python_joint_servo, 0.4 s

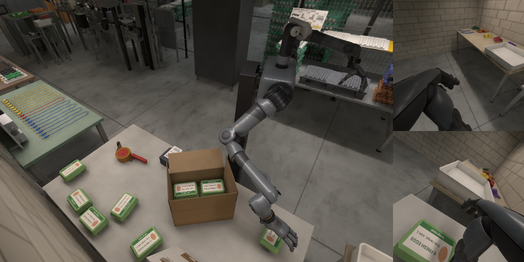R joints -44 32 44 101 76 -54 -30, 197 -659 155, 7 7 -100, 95 -31 4, 96, tips 16 -30 113, 31 123 112, 6 123 114, -20 123 110. L joints 39 107 -30 125 129 -50 23, 478 227 469, -28 -47 -84, -94 32 13, 96, tips 17 13 122, 29 -105 124, 6 -107 125, -18 -107 121. Torso joints 806. Base. Camera 11 -1125 1154, -28 67 -68, 93 36 -4
right.servo_j([-0.776, 0.558, 0.772, 1.757, 1.327, -0.939, -0.521])
right.gripper.move(0.096)
right.move_thumb(0.016, -0.030, 0.113)
right.move_index(0.031, 0.123, 0.112)
right.move_middle(0.006, 0.123, 0.114)
right.move_ring(-0.020, 0.123, 0.110)
left.servo_j([0.678, 1.873, -0.520, 2.186, 2.252, -0.868, 0.398])
left.gripper.move(0.096)
left.move_thumb(0.017, 0.013, 0.122)
left.move_index(0.029, -0.105, 0.124)
left.move_middle(0.006, -0.107, 0.125)
left.move_ring(-0.018, -0.107, 0.121)
torso.move(0.806)
base.move(0.000, 0.000, 0.000)

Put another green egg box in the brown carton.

right.servo_j([-0.770, 0.543, 0.753, 1.753, 1.312, -0.922, -0.529])
right.move_thumb(0.016, -0.030, 0.114)
right.move_index(0.030, 0.122, 0.112)
right.move_ring(-0.019, 0.123, 0.110)
left.servo_j([0.679, 1.873, -0.519, 2.185, 2.253, -0.870, 0.399])
left.move_thumb(0.017, 0.013, 0.123)
left.move_index(0.030, -0.107, 0.124)
